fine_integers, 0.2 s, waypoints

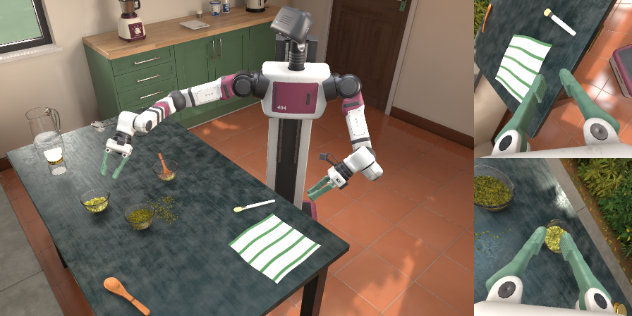R 490 -664 138, 73 -21 -65, -4 -96 26, 25. L 476 72 89, 20 -72 -66, -96 0 -29, 25. Camera 1538 -83 963, -82 -9 -57, -10 99 -1
49002,-66434,13806,26336,965,11612,2500,47606,7219,8858,17056,-19329,10418,2500

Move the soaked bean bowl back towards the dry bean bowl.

47096,-65770,16685,26390,1020,11668,2500,47588,7226,8875,17070,-19334,10426,2500
